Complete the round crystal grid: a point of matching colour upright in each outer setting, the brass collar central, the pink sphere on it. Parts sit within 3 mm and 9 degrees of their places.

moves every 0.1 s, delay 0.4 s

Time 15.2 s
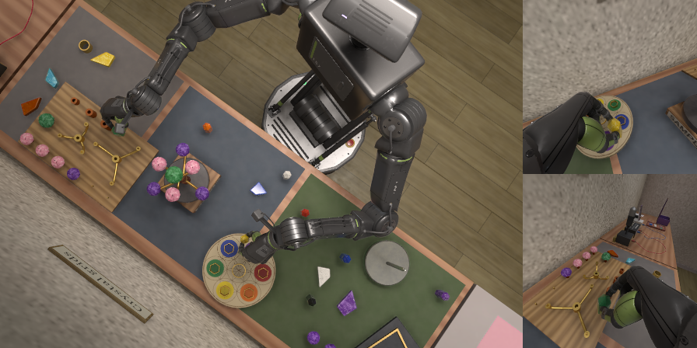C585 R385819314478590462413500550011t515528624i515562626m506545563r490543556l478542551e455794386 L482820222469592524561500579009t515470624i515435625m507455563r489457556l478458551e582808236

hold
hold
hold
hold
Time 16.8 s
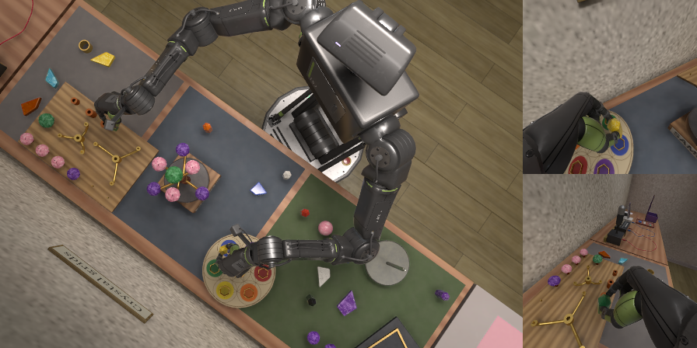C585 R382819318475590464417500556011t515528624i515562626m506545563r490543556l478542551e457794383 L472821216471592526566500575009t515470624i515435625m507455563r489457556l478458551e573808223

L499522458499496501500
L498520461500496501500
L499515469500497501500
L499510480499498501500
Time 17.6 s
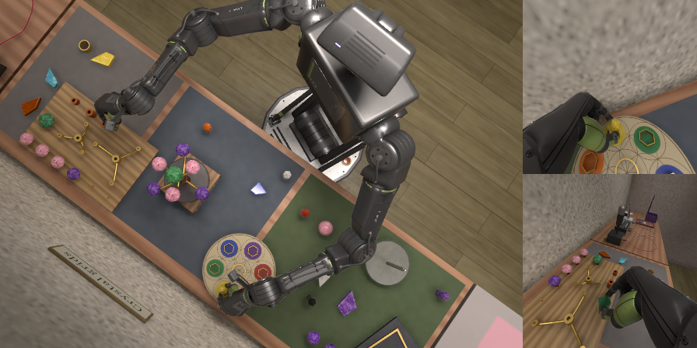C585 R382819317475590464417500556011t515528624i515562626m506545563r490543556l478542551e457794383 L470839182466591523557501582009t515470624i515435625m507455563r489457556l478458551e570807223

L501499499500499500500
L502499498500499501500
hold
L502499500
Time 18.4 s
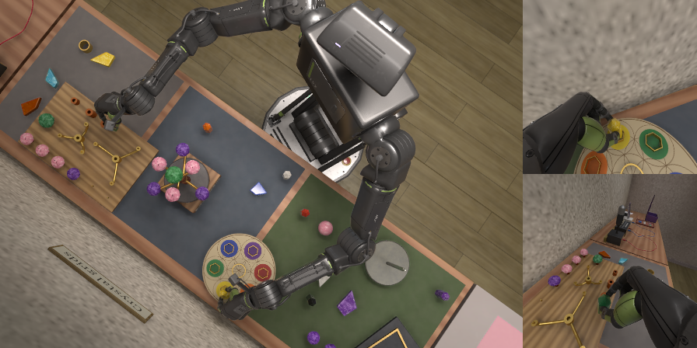C585 R382819318475590464417500556011t515528624i515562626m506545563r490543556l478542551e457794383 L470839180465591522556502583009t515470624i515435625m507455563r489457556l478458551e570807223

L501506501
L501505501
hold
hold
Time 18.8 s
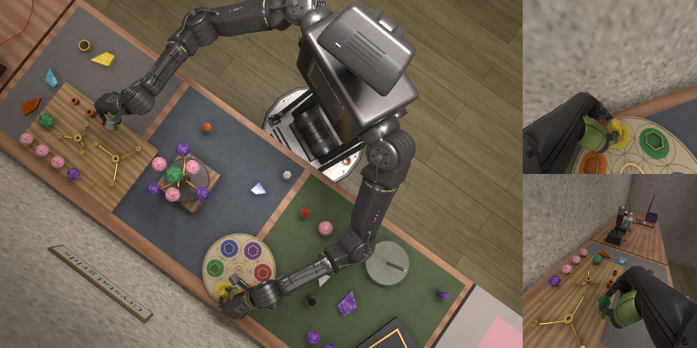C585 R382819318475590464417500556011t515528624i515562626m506545563r490543556l478542551e457794383 L470842180465591522556502583009t515470624i515435625m507455563r489457556l478458551e570808224

Rt503515496i502486495
hold
R502497500 L501499501t501490497i501510497
R505488495500499500500 L501498501t500497499i500504499
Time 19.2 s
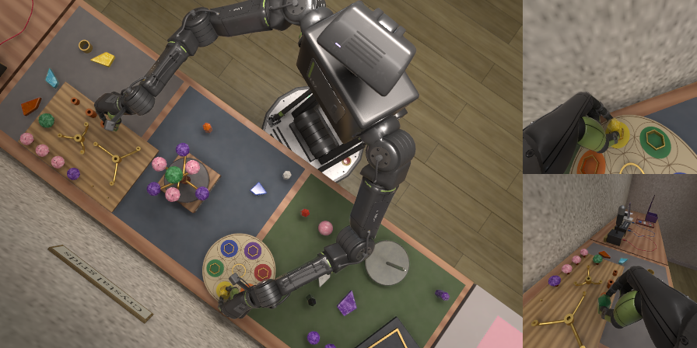C585 R382819318475590464417500556011t515528624i515562626m506545563r490543556l478542551e457794383 L470844180464591522556502583009t515470624i515435625m507455563r489457556l478458551e570808224

R509476488500497500500 Lt500501500i500499500
R513464481500496500500 Lt500503500i500497500
R516457477500495500500 Lt500505500i500495500
R517454475500494500500 Lt500514500i500486500m500501505r500500503l501502503
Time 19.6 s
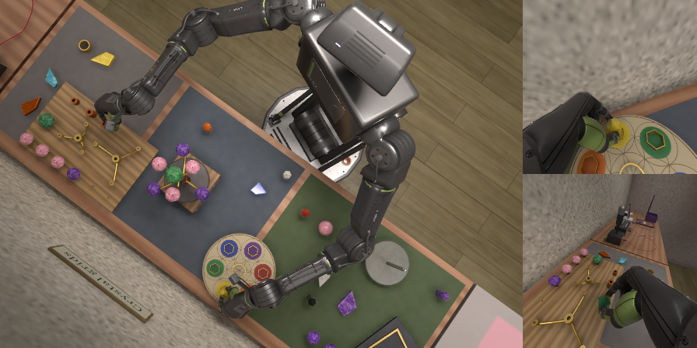C585 R383817317475590464417500556011t516528624i515562625m506545563r490543556l478542551e457793383 L470844180465591522556502583010t515470624i515434625m507455563r489457556l478458551e570808224

R517455476500494500500 L501497501i500490500m500502507r500501504l501503504
R514463481500496500500e496481483 L502490503m500501507r500502507l500501503
R510474487500498500500e497484487 L505480506m499500506r500501504l501502503
R505486494500499500500 L513472513500499500500r500499503l501502503
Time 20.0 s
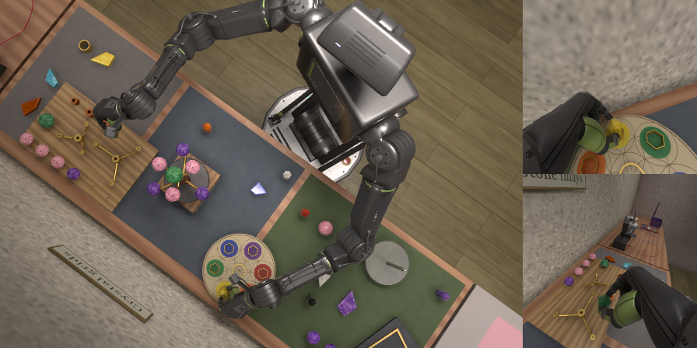C585 R389801307478590462413500550011t516528624i515562625m506545563r490543556l478542551e454787376 L470844180464591522556502583020t515477624i515427625m507456564r489457557l478458552e570808224

L520468520r500500502l501501503
R501498502 L526469527501498500500m500500501r500500502
L530473531501498500500
Rt500515496 L533480533501498500500r500500501l500500501e536495497
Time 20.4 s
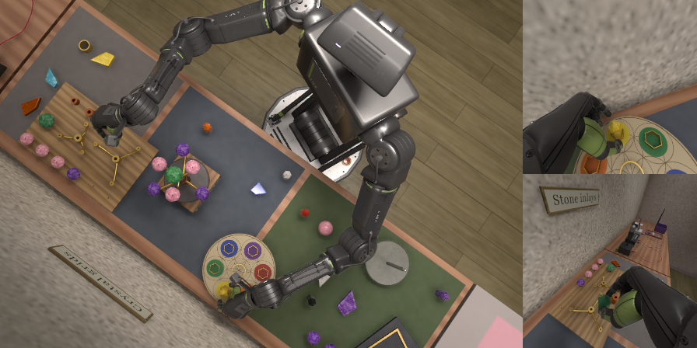C585 R393790300480590462411499546011t516528624i515562625m506545563r490543556l478542551e453781371 L471839181464591522556502583031t515485624i515421625m506457572r490459563l478461556e571808223

L534487535r500501501
L534494535501499500500
L533497534501499500500r500501501
L527498528501499499500
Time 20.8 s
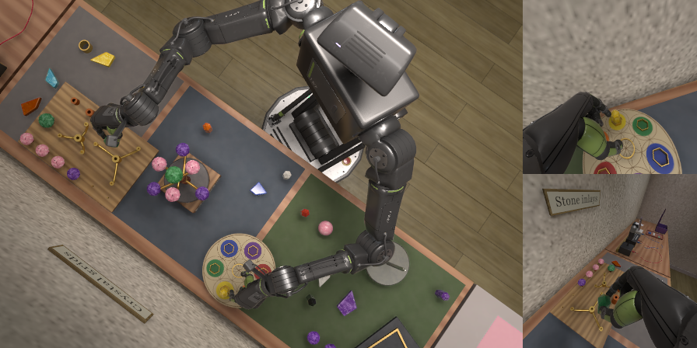C585 R393789300480590462411500546011t516528624i515562625m506545563r490543556l478542551e453781370 L483827193464591521554502584031t515486624i515421625m506457574r490459565l479461558e584807222

L518499520
L509499510501500500500
hold
L501499501
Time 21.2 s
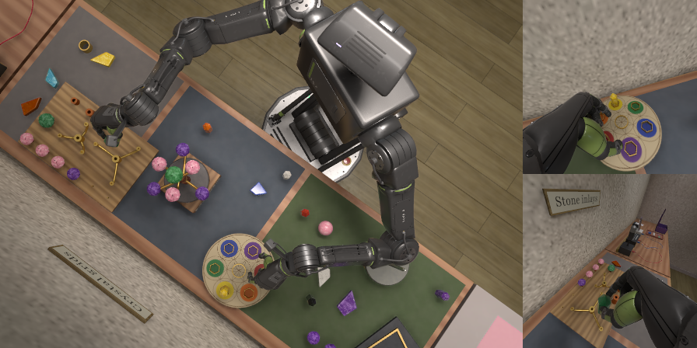C585 R393789300480590462411500546011t515528624i515562625m506545563r490543556l478542551e453781370 L497825207463591521552501585031t515486624i515421625m506457574r490460566l478462559e600805222

hold
B500500501
B499503509
B498509523
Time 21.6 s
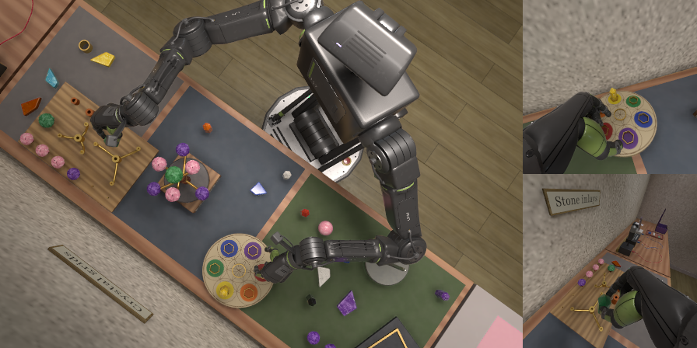C585 R393789300480590462411500546011t515528624i515562625m506545563r490543556l478542551e453781370 L500825210463590522552500586031t515486624i515421625m506457574r490460566l478462559e605804223

B497515539
B496520553
B494524563
B493526568
B493527569
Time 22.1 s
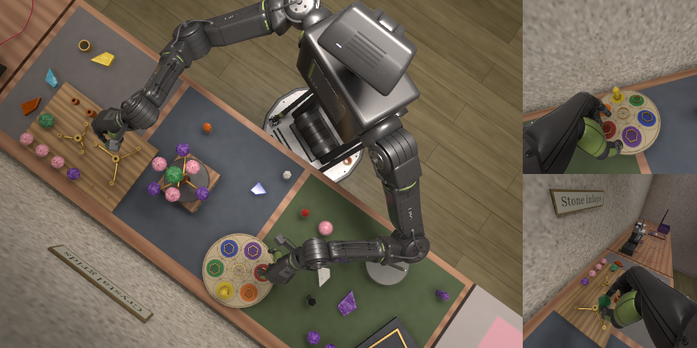C585 R396789292482590460409500542011t515528624i515562625m506545563r490543556l478542551e454781360 L507825207463591520548500588031t515486624i515421625m506457574r490460566l478462559e615804223

B494525567
B494522560
B495518549
B497514535
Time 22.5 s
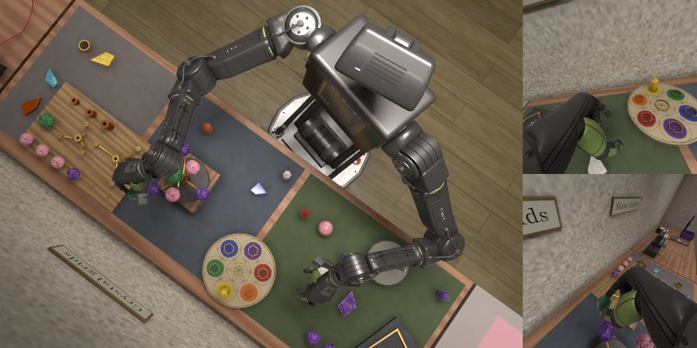C585 R413789257488590458403500526011t515528624i515562625m506545563r490543556l478542551e457781338 L536825191460591514533500594031t515486624i515421625m506457574r490460566l478462559e637803226

B499507519
hold
hold
hold
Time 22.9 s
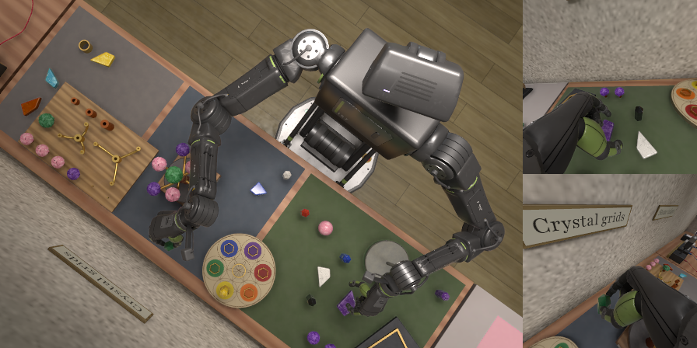C585 R440789221496590457400499507011t515528624i515562625m506545563r490543556l478542551e468781308 L574825181458590506514500599031t515486624i515421625m506457574r490460566l478462559e666804235

hold
hold
hold
hold
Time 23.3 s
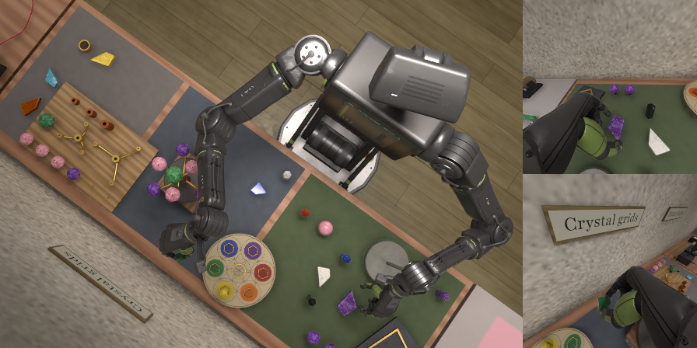C585 R442789219497590457400500505011t515528624i515562625m506545563r490543556l478542551e468781307 L576825181458591505512500599031t515486624i515421625m506457574r490460566l478462559e667804235

hold
hold
R503509499
R508521494499501500500
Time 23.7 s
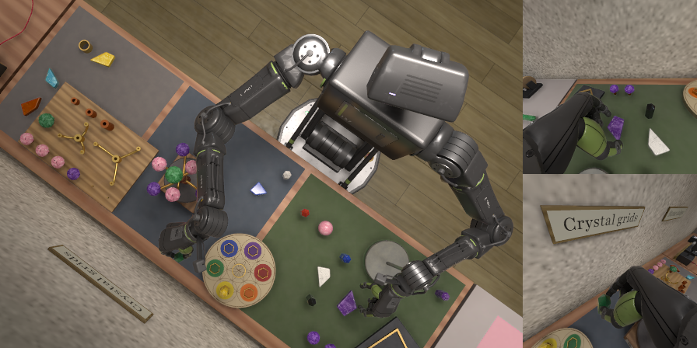C585 R443789218497590457400499505011t515528624i515562625m506545563r490543556l478542551e469781307 L577825181458590505512500599031t515486624i515421625m506457574r490460566l478462559e668804236

R513533489
R515541487499502500500
R516545486499502500500
R516545486498502500500e514519494
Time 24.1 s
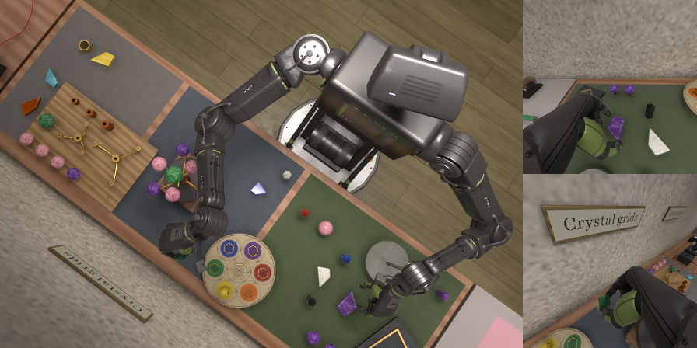C585 R443791218497590457400500505011t515528624i515562625m506545563r490543556l478542551e469781307 L577825181458590505512500599031t515486624i515421625m506457574r490460566l478462559e668804235

R516545487
R517545487499502500500
R517545486499502500500
R515542486498502500500
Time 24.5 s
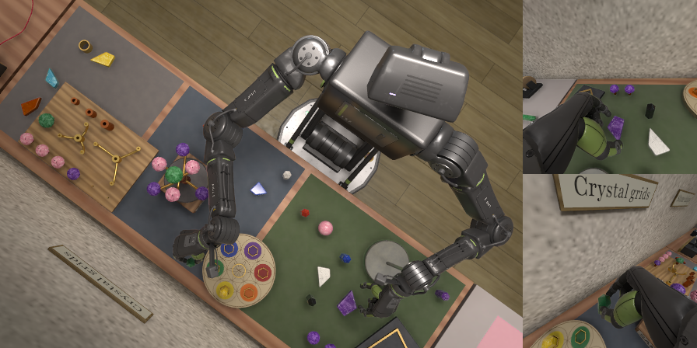C585 R450810211496589455400500508011t515528624i515562625m506545563r490543556l478542551e475792304 L577825181458590505512500599031t515486624i515421625m506457574r490460566l478462559e668804235

R512533490
R509522494
R504511498t502515496
hold
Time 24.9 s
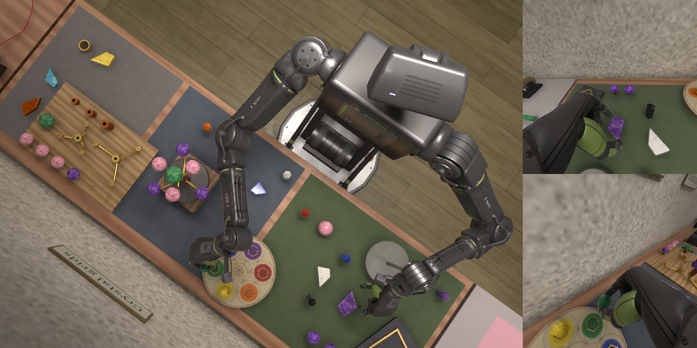C585 R457830204495589454401500510011t515528624i515562625m506545563r490543556l478542551e484800300 L577825181458590505512500599031t515486624i515421625m506457574r490460566l478462559e668804235

hold
hold
hold
hold
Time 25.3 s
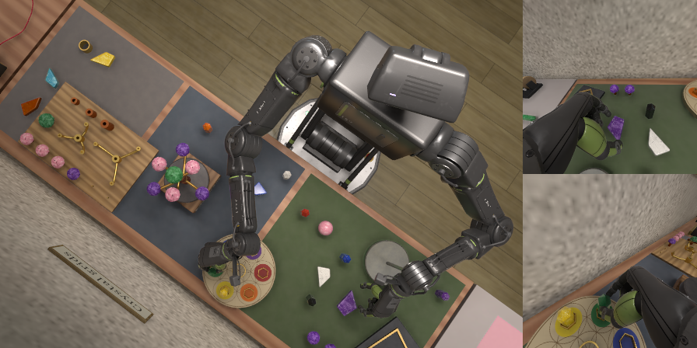C585 R460839201495588453401500511011t515528624i515562625m506545563r490543556l478542551e487802298 L577825181458590505512500599031t515486624i515421625m506457574r490460566l478462559e667804235

R499497502
hold
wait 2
R500503502500499499500
R501507503500498499500e498500502
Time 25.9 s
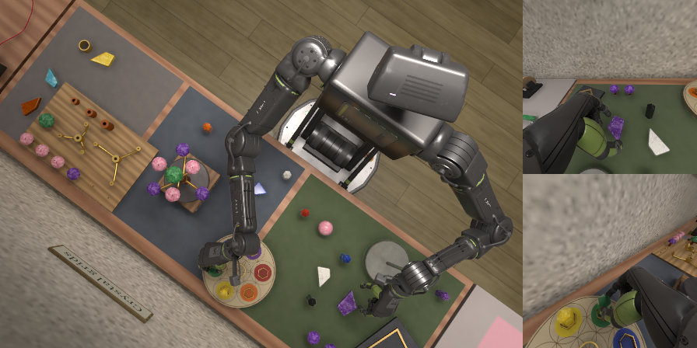C585 R460839202495588453401500511011t515528624i515562625m506545563r490543556l478542551e487802298 L577825181458590505512500599031t515486624i515421625m506457574r490460566l478462559e667804235

R501508503
R500505502
R500506501
R501507501
R501507501
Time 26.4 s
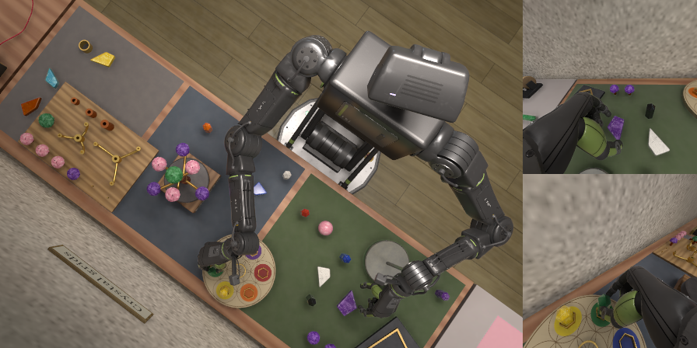C585 R460841202496588453400501510011t515528624i515562625m506545563r490543556l478542551e487802299 L577825181458590505512500599031t515486624i515421625m506457574r490460566l478462559e667804235

R500505502
hold
R499500502
hold
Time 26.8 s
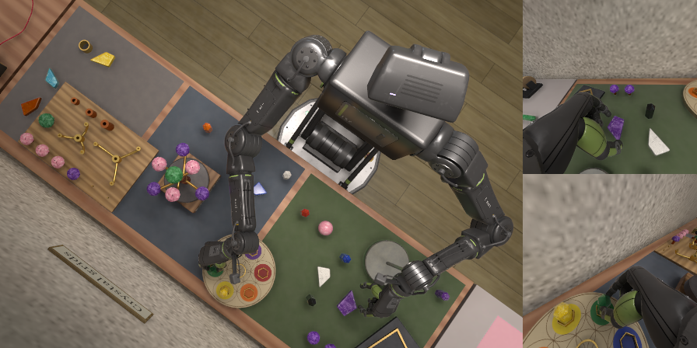C585 R460845202496588453400501509011t515528624i515562625m506545563r490543556l478542551e488803299 L577825181458590505512500599031t515486624i515421625m506457574r490460566l478462559e667804236

hold
Rt501511497i502489497 L499492507
Rt500504499i500496499 L499486515500499499500
Rt500499500i500501500 L498485528
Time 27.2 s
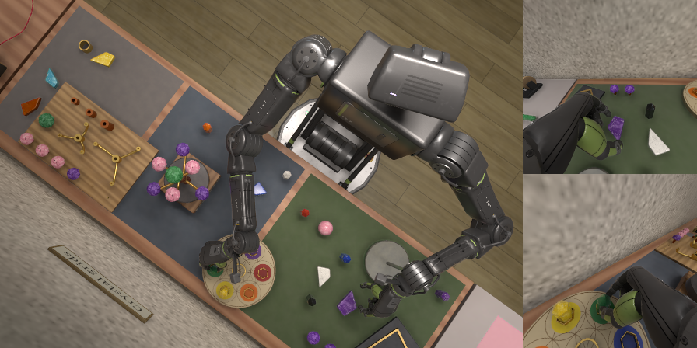C585 R460845202496588453400501509011t516528624i515562625m506545563r490543556l478542551e488803299 L577825181458590505512500599031t515486624i515421625m506457574r490460566l478462559e667804235

Rt500497500i500503500 L496490538500498498500
Rt500495500i500505500 L496499543499498498500
R500497502t500486500i500516500m500498503r500498504l500499504 L496508542500498498500
R502488502499499500500t500490500i500514500m500499503r500499504l500499503 L497521533500499498500
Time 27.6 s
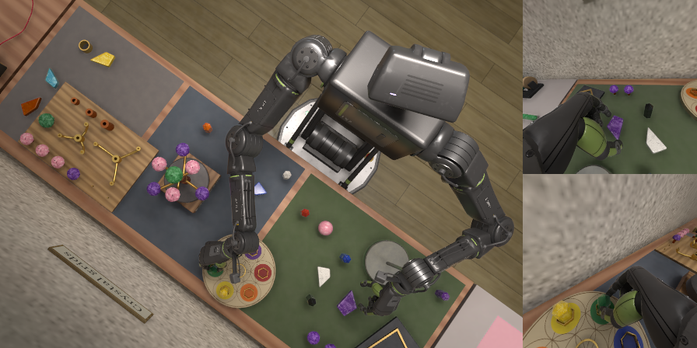C585 R460845202496588453400501509012t516527624i515563625m506545563r490543556l478542551e488803299 L577822185458591505511500599031t515486624i515421625m506457574r490460566l478462559e668803235

R505479504500497500500t499494500i500508500m500499508r500498507l501498506 L498530521500499498500
R514479510500492501500m500499507l500500503 L499528511
R523483517501485501500t499500500m500500506r500500503l500500503 L499521504500500499500
R528491522501482501500m500500504r500500502e482507528 L500511502500500499500
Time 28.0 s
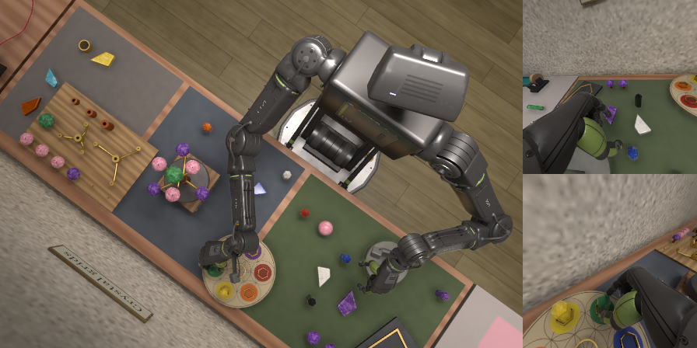C585 R460845202496588453400501509027t516517624i515574626m506544565r490542558l478541553e487803300 L575823202461592503508500600031t515486624i515421625m506457574r490460566l478462559e668807239

R530496523501481501500r500500502
R532499523502481501500l501500501
R533499523502481501500r500500501
R532499522501481501500r500500501
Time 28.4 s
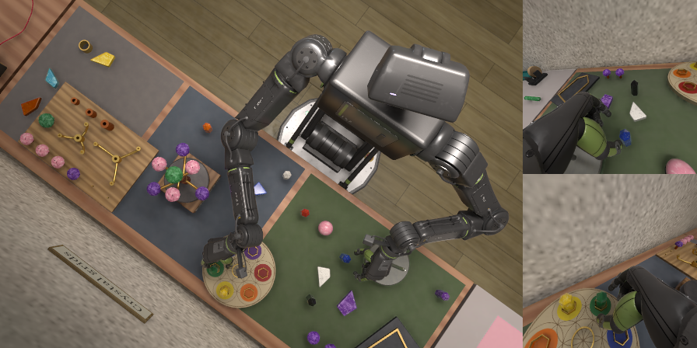C585 R466838206501589454400500497031t515514624i515579626m506543572r490540563l478540557e483804305 L575834205462593503508500600031t515486624i515421625m506457574r490460566l478462559e668811244

R531499522501481500500l500499501
R532499523501481500500e489499520
R532499523501481501500
R532500522501481501500
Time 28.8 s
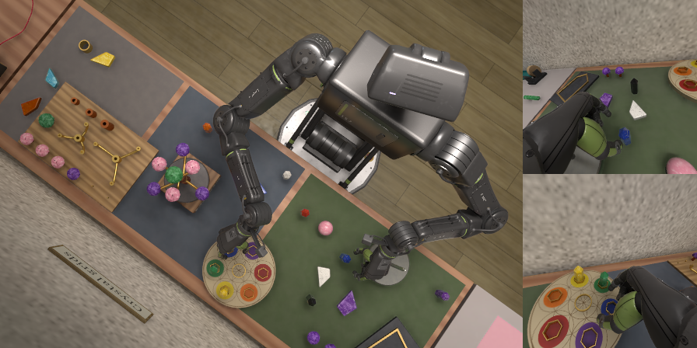C585 R480837215512590457405498470031t515514624i515578626m506543574r490540565l478540558e477807317 L575835206463593503508500600031t515486624i515421625m506457574r490460566l478462559e668811244

R532500522502481500500l501500500
R532499522502481500500
R532498522501481501500
R532499522501481501500e494494510
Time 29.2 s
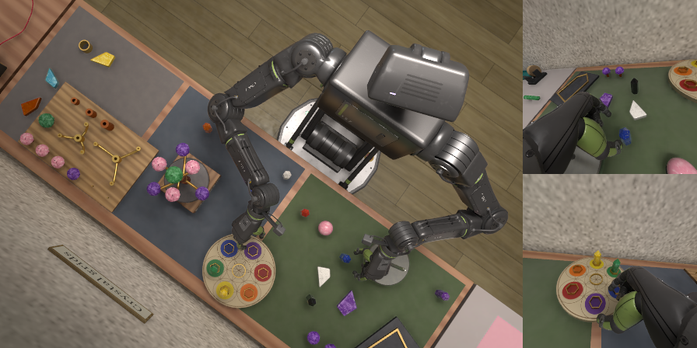C585 R494837225522590463417498444031t515514624i515578626m506543574r490540566l478539559e473808326 L575835206463593503508500600031t515486624i515421625m506457574r490460566l478462559e668811244

R532500522501481501500
R531499521501481501500
R530500521502482500500
R526499517501486500500
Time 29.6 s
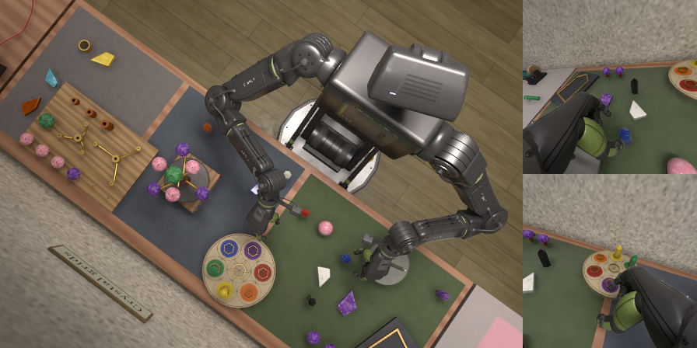C585 R509837234530592473436498423031t515514624i515578626m506543574r490540566l479539559e471808332 L575835206463593503508500600031t515486624i515421625m506457574r490460566l478462559e668811244

R520499513501491500500
R511499508
R503499503500499500500
R500499501
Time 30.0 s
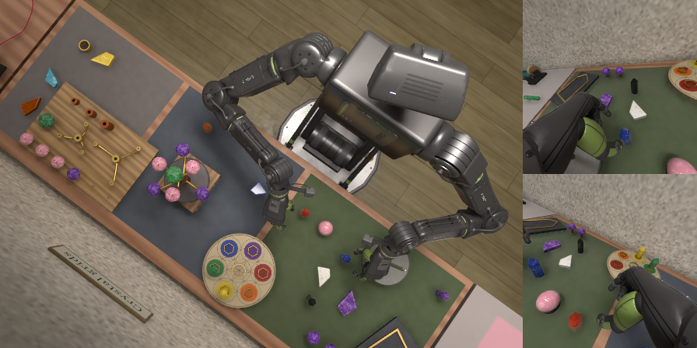C585 R523837244535592484460499408031t515514624i515578626m506543574r490540566l479539559e470806335 L575835206463593503508500600031t515486624i515421625m506457574r490460566l478462559e668811244

hold
hold
hold
hold
hold
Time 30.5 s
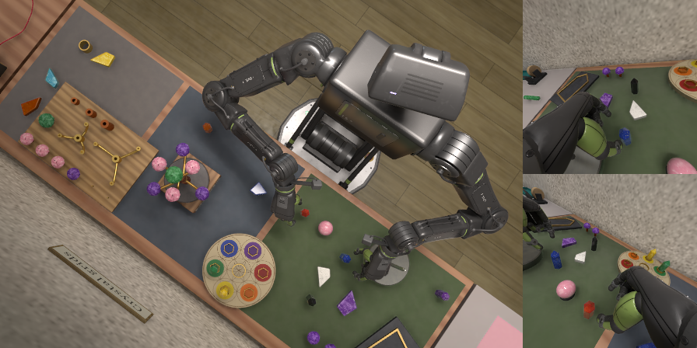C585 R528837247536593487467500405031t515514624i515578626m506543574r490540566l479539559e470806334 L575835206463593503508500600031t515486624i515421625m506457574r490460566l478462559e668811244

R500500501
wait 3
R504502501t500505500i500495500 L500504502t500495500i500505500
R508507501 L500509503500499500500
R511513501t500505500i500495500 L499515504t500495500i500505500
R512517500t500504500i500494500 L496519504t500496500i500505500
R512519499500501500500t500504500i500494500e509510497 L494520503t500496500i500505500e496508505
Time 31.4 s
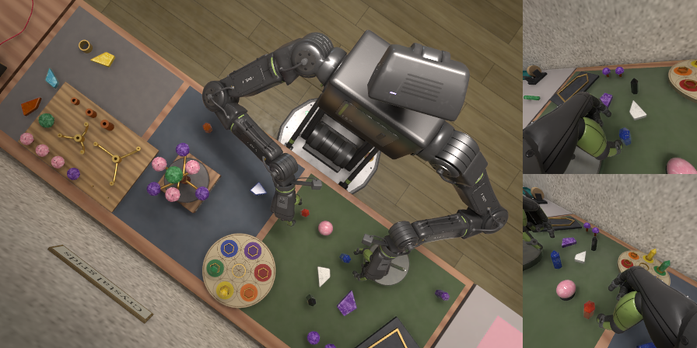C585 R528837247536593487467500406031t515515624i515578626m506543574r490540566l479539559e470807334 L575835206463593503508500600031t515486624i515421625m506457574r490460566l478462559e668811244

R509519498t500504500i500494500 L493519502t500496500i500505500
R507517499t500504500i500494500 L494516502t500496500i500505500
R506514500t500505500i500494500 L495513503t500496500i500505500
R504509500t500505500i500494500 L496508502t500496500i500505500
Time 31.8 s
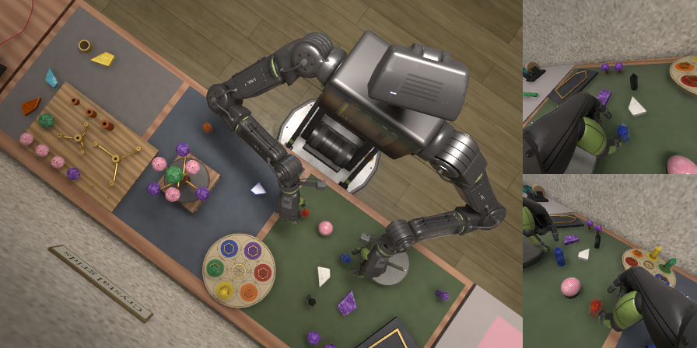C585 R533844247536593488467500406021t515521624i515571626m506543574r490540566l479539559e474811333 L574842207463593503507500600022t515479624i515428625m506457574r490460566l478462559e667814247

R502504500t500505500i500494500 L498504501t500496500i500505500
Rt500503499i500495499 L499500501t500496500i500505500
Rt500509498i501491497m500500498r500500498l500500498 Lt500498499i500503499
Rt501514496i503486495m500500497r500500497 Lt500493498i501508497m500500499r500499498l501499499
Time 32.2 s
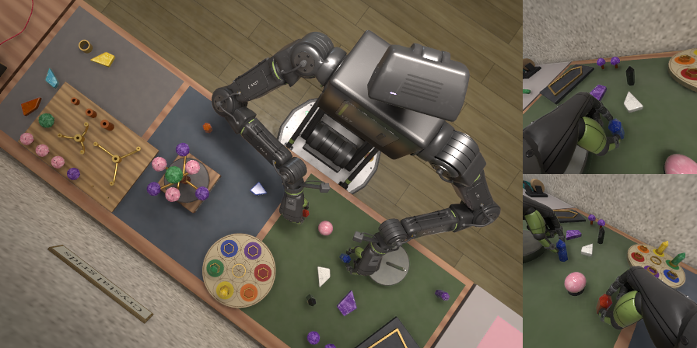C585 R536851246536593487467500406012t515526625i515564626m506543574r490540566l479539559e477814333 L572849207463593503507500600014t515475624i515434625m506457574r490460566l478462559e665817249

R500501502t501515496m500500497r500500497l501500497 Lt501487497i502512496m500500497r500500497l501499498
R500499502t501516496i502485495m500500497r500500497 L500497501t501486496i502513496r500500497l501499497
R499490503m500500497r500500497l501501498 L497488501t501486496i502513496m500500497r500500497
R497477504500501500500m500500497r500500497l500500498 L492477501t501486496m500500497r500500497l500500498
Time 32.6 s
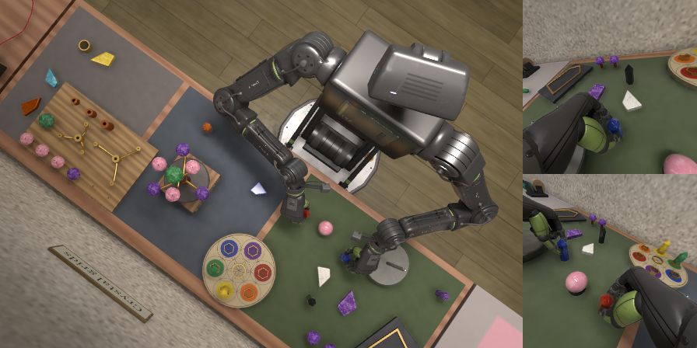C585 R536851245536592487467500406011t515526625i515562626m506543573r490540565l479539558e477815333 L571850207463593503507500600012t515473624i515436626m506457574r490460566l478462559e665817250

R494462507500507500500 L479468502500503500500m500500497r500500497l500500498
R490452512500512500500m500500497r500501497l500500498e493490492 L468462504500506500500m500500497r500500497l500499498
R488448515500515500500e492488489 L461459504500507500500
R487450515500515500500m500500497r500501497l500501498e494488487 L458461504500507500500m500500497r500499497l500499498
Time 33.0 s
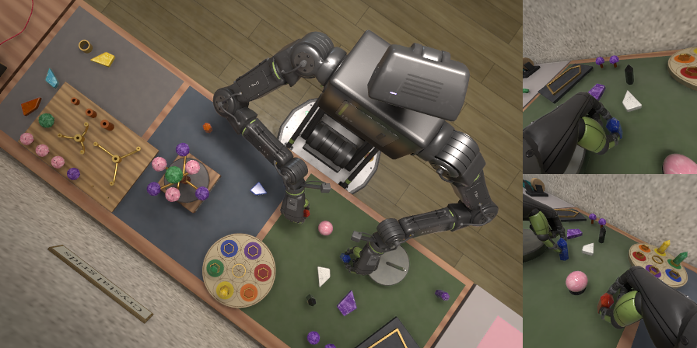C585 R536849246536593487466500406010t515527624i515561626m506544569r490540561l479540555e476813333 L570847207463593503507500600010t515472624i515437625m506456570r490460562l479460556e663818248

R490459513500511500500e496489487 L457462504500507500500
R493470509500507500500m500500497r500501498l500501499 L458462504500507500500m500500497l500499498
R496483505500504500500 L458461504500507500500
L458461504499507501500t502486497m500499498r500499499
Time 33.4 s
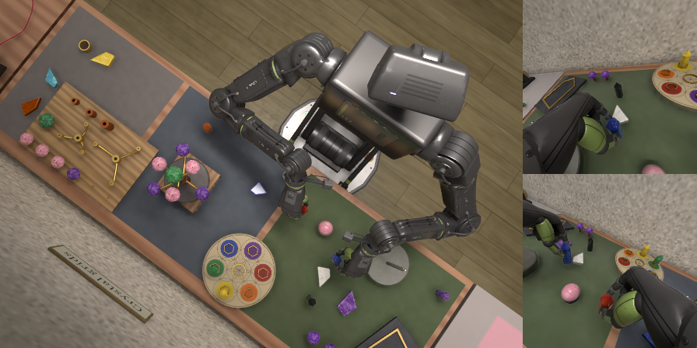C585 R532829250533593481450500413010t515527624i515561626m507544566r490541558l479540553e473809329 L556831208463593506515500599010t515472624i515437625m506456567r490460559l479459553e644820237

Rm500501499r499501499l500501499 L458462505500508501500
L457465505500508500500
L453476505500507500500r500499499e455479491
L450491505500507501500
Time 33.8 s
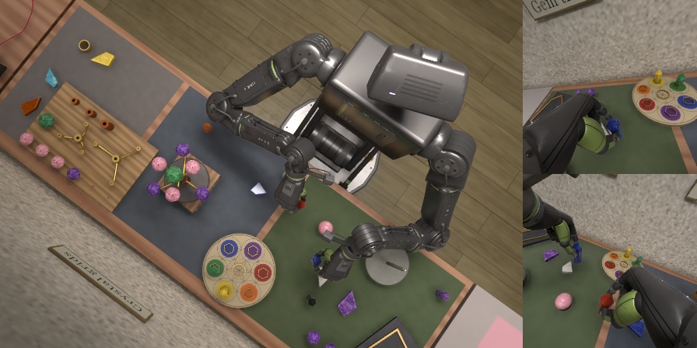C585 R529819253531593478442500419010t515527624i515562626m507544563r490542556l478541552e473807326 L538816210464593510525500597010t515472624i515437625m506456564r490459557l478458551e620817227

L451510504500507501500
L454525504499507501500e480497505
L457533504499507501500e487497503
R501498501 L459535503499507501500e485499507
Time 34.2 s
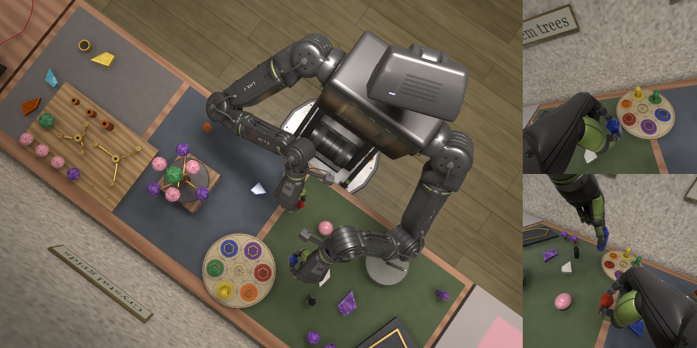C585 R529819253531593478442500419011t515527624i515562626m507545562r489543556l478542551e473807326 L521804211466593513535500594010t515472624i515437625m506455563r490458556l478458551e604810224

L460537503500507501500e481502512
L460538504500507501500e478502514
L460537504500507501500
L462535504500506501500
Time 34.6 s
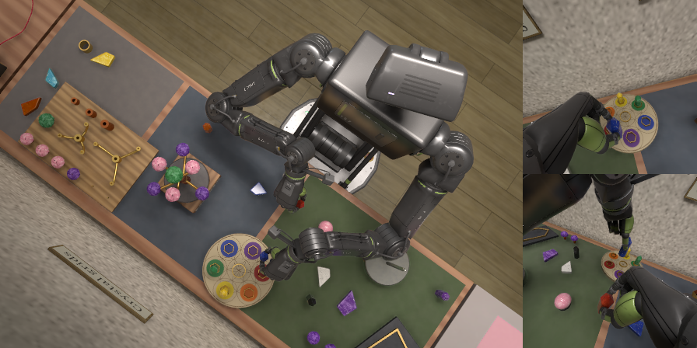C585 R529819253531593478442500419011t515527624i515562626m507545562r489543556l478542551e473807326 L500813213467593517545500589010t515472624i515437625m506455563r490457556l478458551e594807225

L470528503499505501500
L480520502499503501500e484494507
L491510501e492495501
L499503500
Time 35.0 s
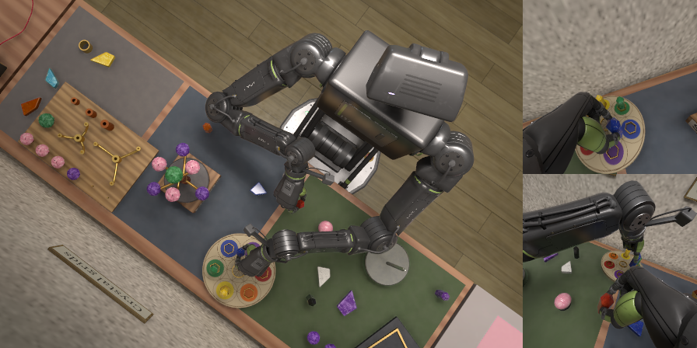C585 R529819253531593478442500419011t515527624i515562626m507545562r489543556l478542551e473807326 L480830215470593521555499583010t515472624i515437625m506455563r490457556l478458551e581806233

hold
hold
hold
hold
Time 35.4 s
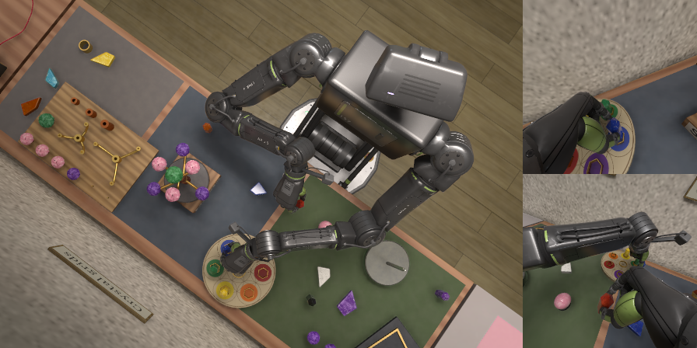C585 R528819253531592478442500419011t515527624i515562626m507545562r489543556l478542551e473807326 L472838215470593521558500581010t515472624i515437625m506455563r490457556l478458551e577805234

R502499500
L502498499
hold
hold
hold
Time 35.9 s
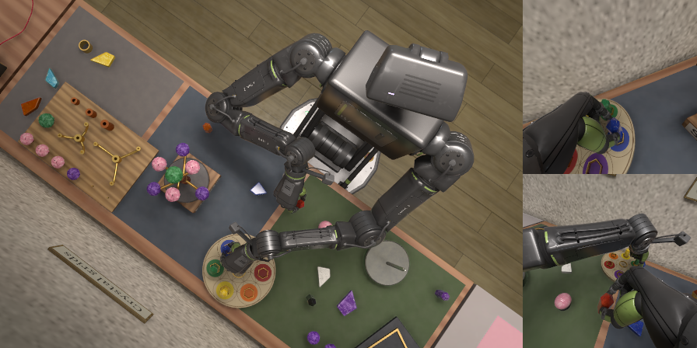C585 R529819253531592478442500419011t515527624i515562626m507545562r489543556l478542551e473807326 L472838215470593521558500581010t515472624i515437625m506455563r490457556l478458551e577805234

L503503500501500501500
L504506500502500502500
L504507500
L502505500
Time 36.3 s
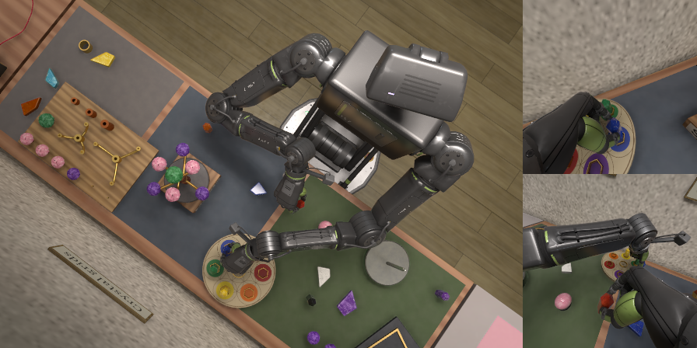C585 R529819253531593478442500419011t515527624i515562626m507545562r489543556l478542551e473807325 L472838215470593521558500581010t515472624i515437625m506455563r490457556l478458551e578805234

L502506500
L501506501
L501506501
L501505500
